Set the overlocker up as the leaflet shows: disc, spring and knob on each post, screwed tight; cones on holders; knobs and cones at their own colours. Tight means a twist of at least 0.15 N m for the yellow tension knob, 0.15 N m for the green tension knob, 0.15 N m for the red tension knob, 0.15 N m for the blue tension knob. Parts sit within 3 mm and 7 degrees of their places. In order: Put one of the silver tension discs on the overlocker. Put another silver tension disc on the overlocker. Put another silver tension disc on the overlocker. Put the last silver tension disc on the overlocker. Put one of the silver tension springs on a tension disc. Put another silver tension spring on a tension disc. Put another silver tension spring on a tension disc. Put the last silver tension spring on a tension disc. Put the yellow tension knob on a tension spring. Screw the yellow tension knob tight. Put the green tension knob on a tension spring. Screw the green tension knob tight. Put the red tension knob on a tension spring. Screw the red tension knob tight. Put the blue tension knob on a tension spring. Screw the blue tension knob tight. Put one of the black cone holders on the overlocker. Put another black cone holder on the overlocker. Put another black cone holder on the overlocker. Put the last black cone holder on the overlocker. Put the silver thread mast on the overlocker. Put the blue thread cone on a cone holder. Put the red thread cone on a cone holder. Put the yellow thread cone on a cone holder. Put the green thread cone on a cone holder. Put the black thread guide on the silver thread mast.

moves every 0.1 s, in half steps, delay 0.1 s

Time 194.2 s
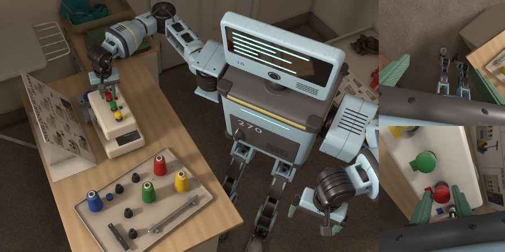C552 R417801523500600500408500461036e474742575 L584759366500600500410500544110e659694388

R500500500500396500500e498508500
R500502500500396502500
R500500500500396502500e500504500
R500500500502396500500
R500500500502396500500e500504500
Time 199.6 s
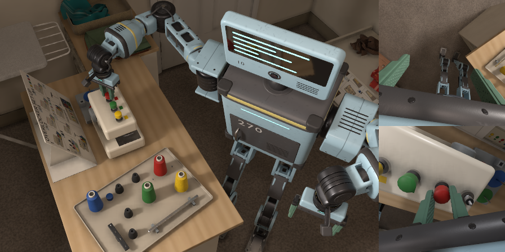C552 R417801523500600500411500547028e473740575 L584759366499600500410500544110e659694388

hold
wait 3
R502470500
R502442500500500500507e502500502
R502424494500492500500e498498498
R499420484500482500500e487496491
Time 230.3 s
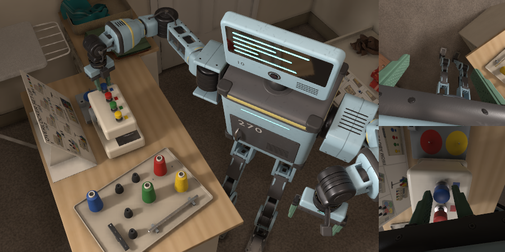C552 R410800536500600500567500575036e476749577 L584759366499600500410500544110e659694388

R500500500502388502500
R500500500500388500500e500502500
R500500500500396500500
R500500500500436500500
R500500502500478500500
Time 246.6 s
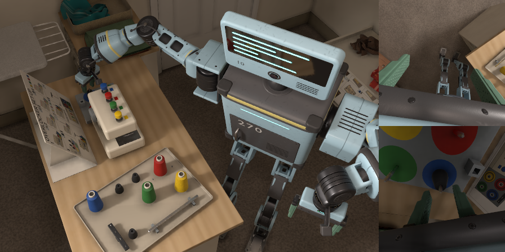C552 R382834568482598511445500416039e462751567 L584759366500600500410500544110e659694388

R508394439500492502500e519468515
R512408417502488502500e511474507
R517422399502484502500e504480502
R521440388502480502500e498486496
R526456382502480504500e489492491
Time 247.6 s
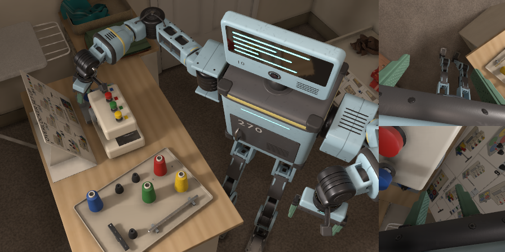C552 R392800518474596508471500404048e462742567 L584759366500600500410500544110e659694388

R540506377500480504500
R542514379500480504500
R544518379500480504500
R544524381500478504500
R546526383500478504500
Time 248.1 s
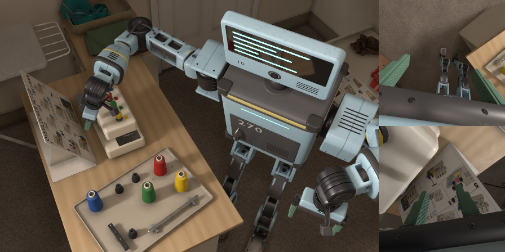C552 R405803481469595503491500400048e448746550 L584759366500600500410500544110e659694388

R546530383498480504500
R548534385498480504500
R549536387500480504500
R551538386500480504500
R551542388498480504500e477532401
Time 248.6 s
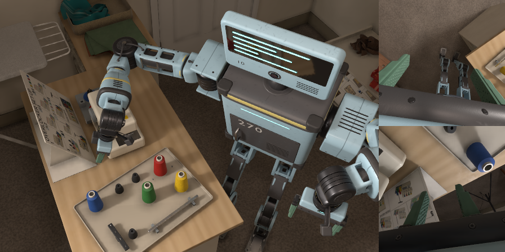C552 R416811453466594497508500400048e439753532 L584759366500600500410500544110e659694388

R553546390498480504500e483528401
R553548392498480504500
R553552394498478504500
R555552394498480504500
R557556398498482504500
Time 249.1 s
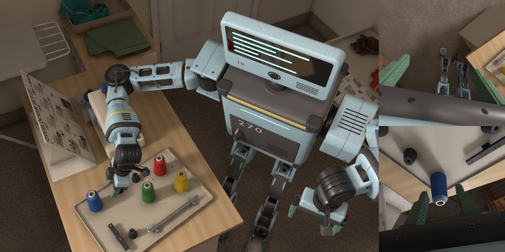C552 R430823424464593490527500404048e435762505 L584759366500600500410500544110e659694388

R554558404498484504500
R548556415498486502500e524532416
R540548435498490502500
R527536456
R515520479498498500500
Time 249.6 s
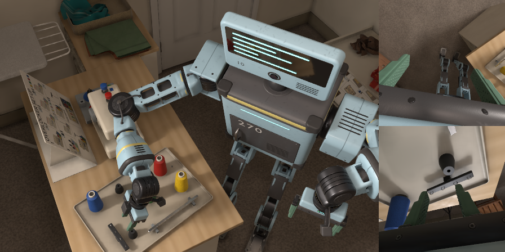C552 R444838400463591484540500408048e441772481 L584759366500600500410500544110e659694388

hold
hold
hold
R498522500
R498542498
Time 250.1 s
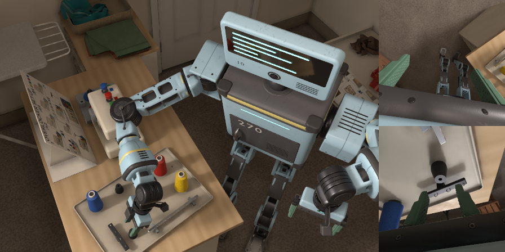C552 R446841397463591483541500409048e442774478 L584759366499600500410500544110e659694388

R500546500
R500536498
R500530500
R500522500
R500512500
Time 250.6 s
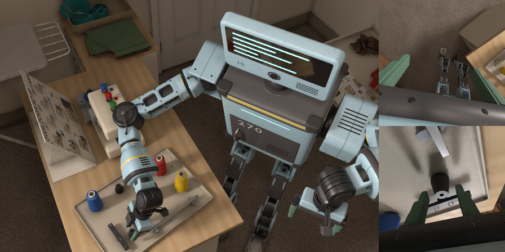C552 R445851397463591483540500409048e444778477 L584759366499600500410500544110e659694388

R500504500
hold
R500500500500500500494
hold
R500500500500500500494
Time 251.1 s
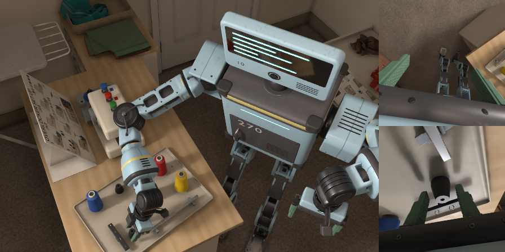C552 R446852397463591483541500409043e445779477 L584759366499600500410500544110e659694388

hold
R500500500500500500494
hold
R500500500500500500494
hold
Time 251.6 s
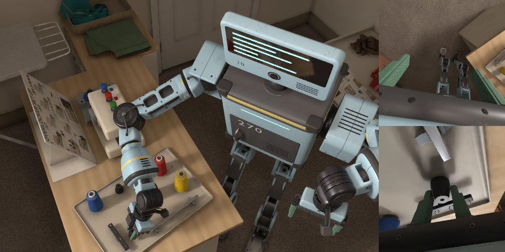C552 R446852397463591483541500409032e445779477 L584759366499600500410500544110e659694388

R500500500500500500494
hold
hold
R498474504
R493444511
R474424532500496500504e473454542
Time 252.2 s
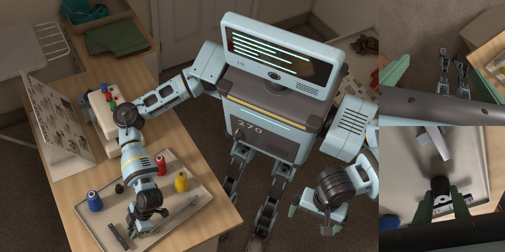C552 R445851398463591483541500409030e444778478 L584759366500600500410500544110e659694388

R458424559502494500500
R443434580502492500500
R438446590500490500500
R434452595500486500500
R434456597500484500500
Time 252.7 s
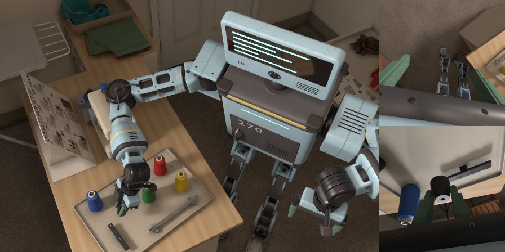C552 R434832414464591481546500411030e436766498 L584759366499600500410499544110e659694388

R434462599500484498500
R435466601500484498500
R437468600502484500500
R437468602502484500500
R439468602500484500500
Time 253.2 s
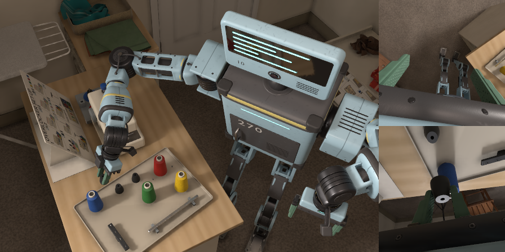C552 R415821443468591476560500420030e440753534 L584759366499600500410499544110e659694388

R441470604500484500500
R441472606500484500500e541472577
R443472606500484500500
R445472606500484500500
R447470610502484500500
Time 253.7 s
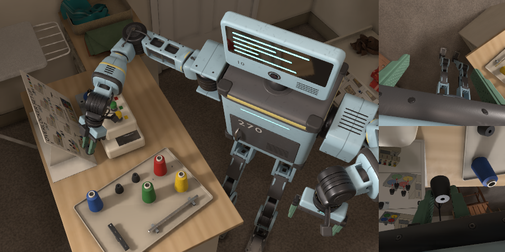C552 R399813471472591471571499430030e451745555 L584759366499600500410499544110e659694388

R451470610502484500500e539486545
R453470611500484502500e537492540
R455472613500484500500e534498536
R460472615502482500500e528502528
R466472615502482500500e524504522
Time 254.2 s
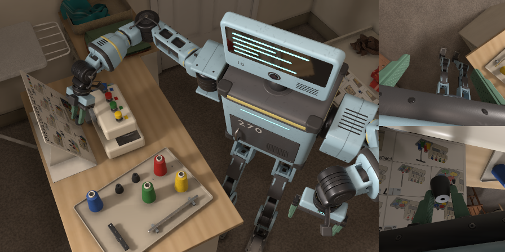C552 R387805498476592468580499440030e460743564 L584759366499600500410499544110e659694388

R472474618500484500500
R482474619500484500500
R492482619500484502500
R511502611502484502500e526510522
R529526598502484500500e534516526
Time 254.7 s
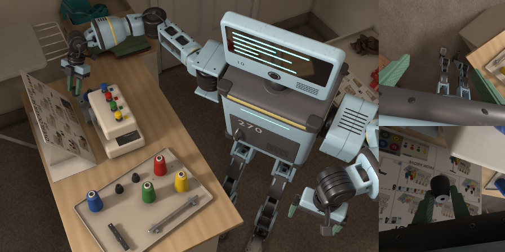C552 R381798533481591464589500454030e467745571 L584759366499600500410499544110e659694388

R539562572500484500500e532522524
R541592545500484500500e525528518
R534604522502488500500e511530509
R521602509502490500500e500534500
R510586501500494500500
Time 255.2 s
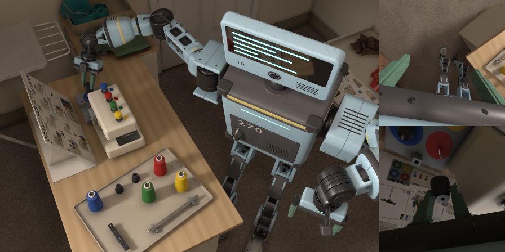C552 R390816547486592462594500465030e473750575 L584758366499600500410499544110e659694388

R504564500500496500500
R502534500
hold
hold
hold
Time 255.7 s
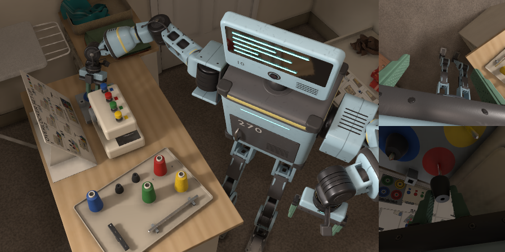C552 R391830548488592462595500469030e471755574 L584759366499600500410499544110e659694388

R502506500
R504514498
R502514498
R500512498
R500512500
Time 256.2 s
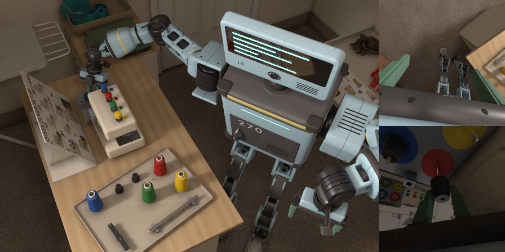C552 R392832547488592462595500469030e471756574 L584759366499600500410500544110e659694388

R500514500
hold
hold
hold
R500520500
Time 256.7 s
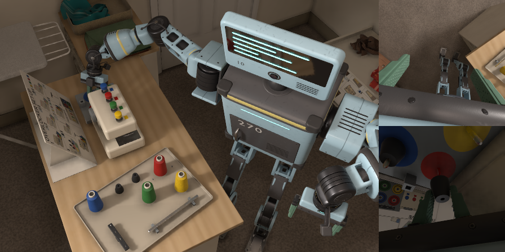C552 R392835547487592462595500469030e471757573 L584759366499600500410500544110e659694388

R500540500
R500544500
R500538500
R500530500
R500522500e500518496
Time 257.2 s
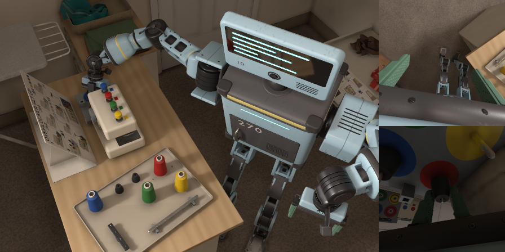C552 R392843547488592462595500469030e469760571 L584759366499600500410500544110e659694388

R502512500e502516500
R502508500500500500500e502502500
Re496498498
hold
hold
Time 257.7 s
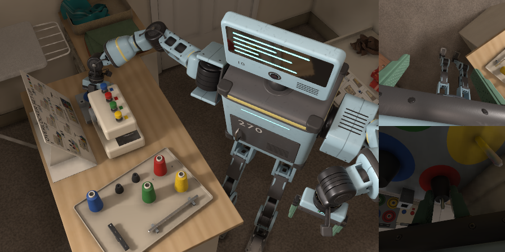C552 R392845547487591462595500468030e468762571 L584759366500600500410499544110e659695388

R502506500500500500514
R502506500500500500510
R500506500
hold
hold
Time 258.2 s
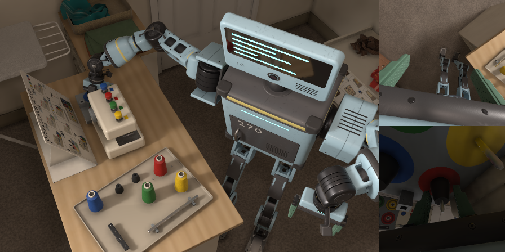C552 R392846547487591462595500468039e468762571 L584759366499600500410500544110e659695388

hold
R500470502
R498436502
R494406502e513460515
R484388501502498498509e507462508
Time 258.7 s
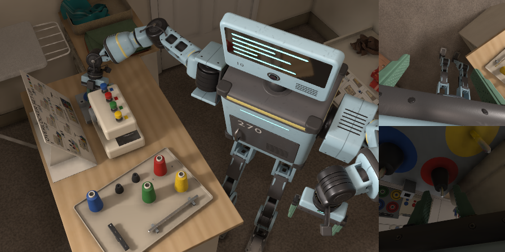C552 R392837548487592462595500469039e470759572 L584759366500600500410500544110e659695388

R466380500504496498500e487464493
R452382495506494498500e462464474
R445384488510492497500e449466461
R444386478512492497500e441468450
R449388463512492497500e440474444
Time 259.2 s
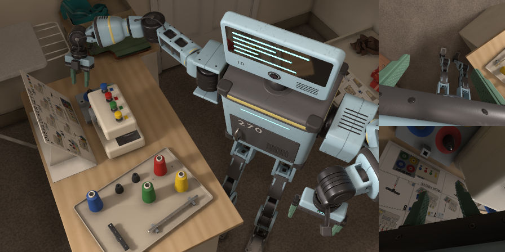C552 R381805546490594467596500473048e464749569 L584759366500600500410500544110e659694388

R458394445514490495500e442482436
R475408422514490497500e450490443
R493426402514490497500
R515448391514490497500
R532466384514488497500
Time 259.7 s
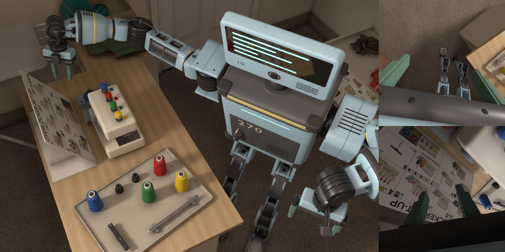C552 R374781527496597477598500482048e451744555 L584759366500600500410500544110e659694388

R548488383514488499500
R556504384512490499500
R563518390512490497500
R567528391512490497500
R569538397514490499500
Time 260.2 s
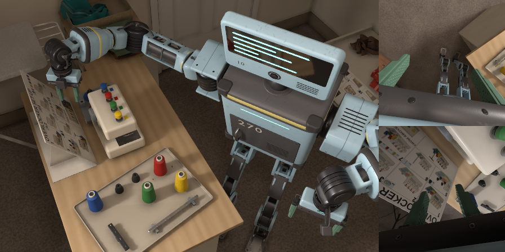C552 R388781496499599490600500492048e448744550 L584759366500600500410500544110e659694388

R572546401512490499500
R570554405512490497500
R570560409512488497500
R568568413514488499500
R567572419514490501500
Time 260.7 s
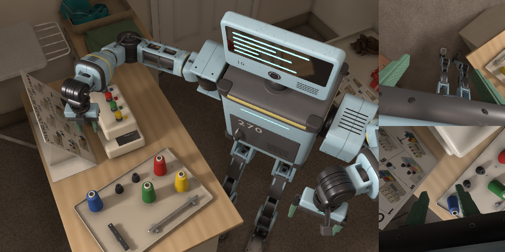C552 R409796468500600504600500502048e440750536 L584759366500600500410500544110e659694388

R565580423512490501500e478528433
R561586430512490501500
R556594436512490501500
R551604447512490499500
R539606459510492499500
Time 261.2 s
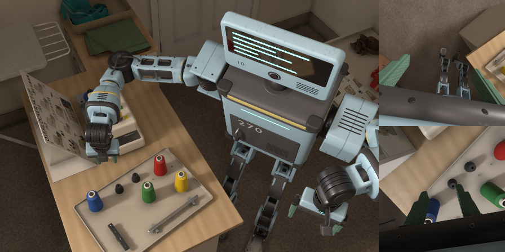C552 R424818452498599515599500511048e436758522 L584759366500600500410500544110e659694388

R528602470508494501500
R517588483504496502500
R507566491502496500500
R502536498
hold
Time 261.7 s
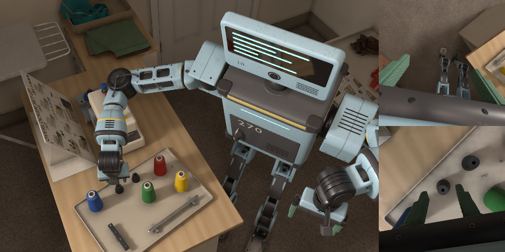C552 R429841446497598521599499516048e437768510 L584759366499600500410500544110e659694388

hold
hold
R500520500
R500540500
R500546500
R500538498500500502500
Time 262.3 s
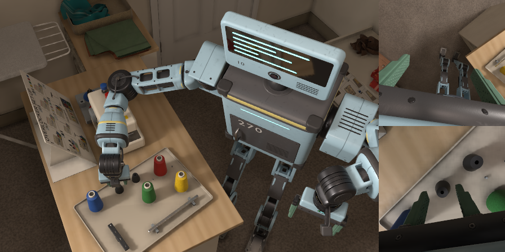C552 R429847446497598520599499516048e437771508 L584759366499600500410500544110e659694388

R500530498
R500522500
R500512500
hold
hold
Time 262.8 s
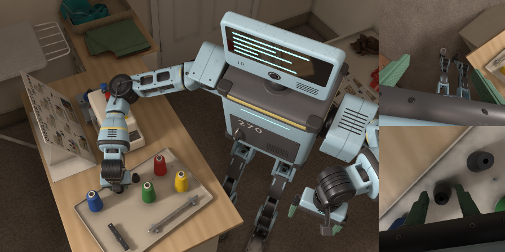C552 R429853446496598521599500516048e438773507 L584759366499600500410500544110e659694388

R500500500500500500494
hold
R500500500500500500494
R500500500500500500494
R500500500500500500494
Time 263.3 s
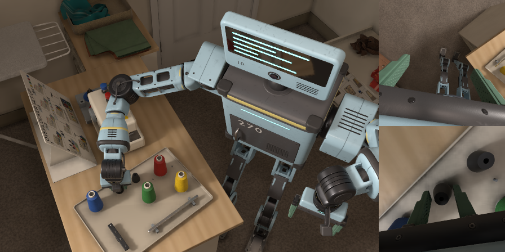C552 R429853446496598520599500516036e438773507 L584759366499600500410500544110e659694388

R500500500500500500494
R500500500500500500494
R500500500500500500494
hold
R500500500500500500494
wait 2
R498472502
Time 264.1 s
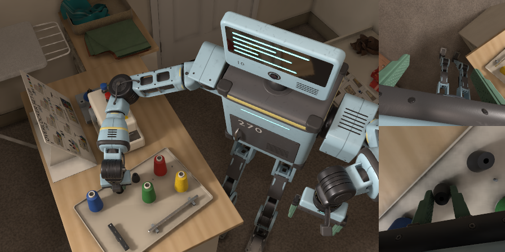C552 R429853446496598520599500516030e438773507 L584759366499600500410500544110e659694388

R494440504
R481414513500502500500
R468402528
R453400543500502498500
R444408558502504498500
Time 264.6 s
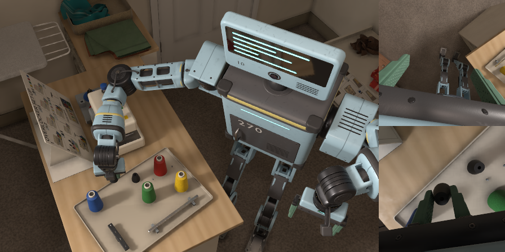C552 R424833450496598520599501515030e436767513 L584759366499600500410499544110e659694388

R439420570502506500500
R437426578
R438434586500504500500
R440440592500506500500
R444448598500506500500
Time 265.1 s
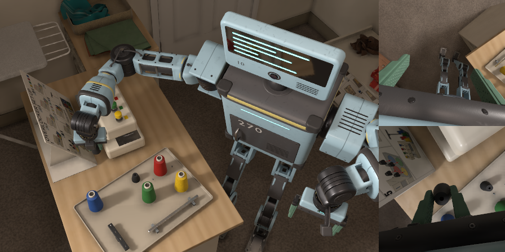C552 R406811473498598520600500510030e439754532 L584759366499600500410499544110e659694388

R449452604502504500500
R455458609502504500500
R461464613500504500500
R468470616500506500500e534474560
R474474620e536478556
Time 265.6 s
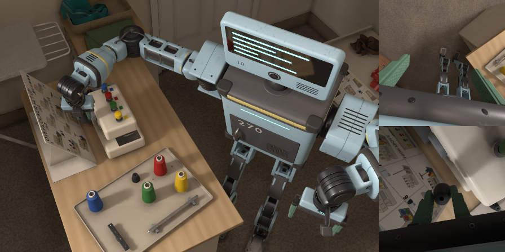C552 R395801499499598521600500506030e445747545 L584759366499600500410499544110e659694388

R482482621500504500500e542476557
R488488623502506500500e546474555
R494494625502506502500e546480553
R500502624500504502500
R508512624500504500500
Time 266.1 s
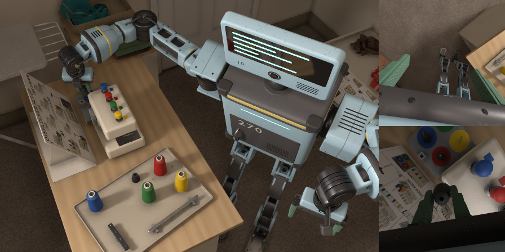C552 R392797532499598521600500502030e456741560 L584758366499600500410499544110e659694388

R516520623500506500500
R522530617500506500500e549492539
R526542613500504500500e542502533
R527562602500504500500e536508528
R528576590500504500500e528514522
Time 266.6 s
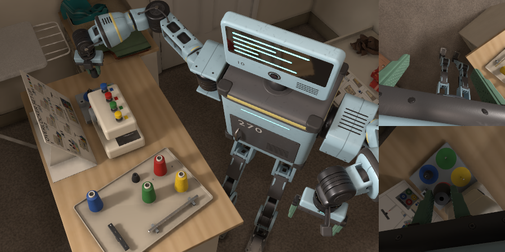C552 R398808567501598521600500497030e471738573 L584759366499600500410499544110e659694388

R525588569500504500500e515520513
R519592547500504500500e502526506
R512578525e494524500
R505558510e492518497
R502532502
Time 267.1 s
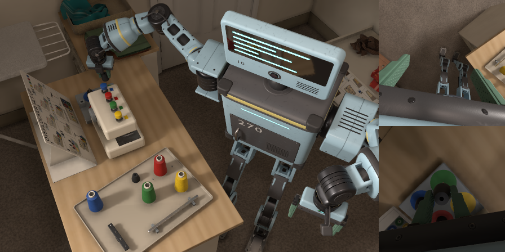C552 R402828578502598521600500494030e472743574 L584758366499600500410499544110e659694388

hold
hold
hold
R498504500
R496510500
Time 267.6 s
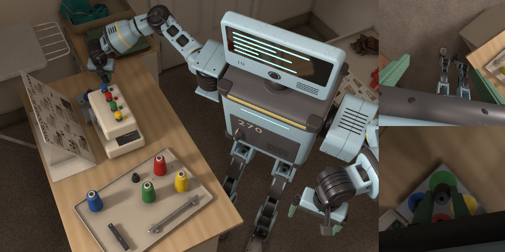C552 R402830579501598521600500494030e471744574 L584759366499600500410499544110e659694388

R496514498
R498512498
R500512498
R502514500
hold
